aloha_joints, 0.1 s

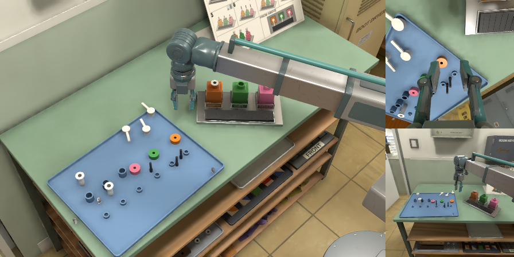R joints -28 94 144 142 0 -94 -106, 707 345 124, -1 0 -100, -72 -70 1, 34. Torso joints 612. Base. Camera -8 992 1184, 46 -44 -77, -68 -73 1
[-0.484, 1.637, 0.144, 0.142, 0.001, -1.648, -1.858, 0.35, 0.612, 0.000, 0.000, 0.000]

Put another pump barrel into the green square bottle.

[-0.564, 1.626, 0.156, 0.155, 0.004, -1.629, -1.777, 0.38, 0.612, 0.000, 0.000, 0.000]
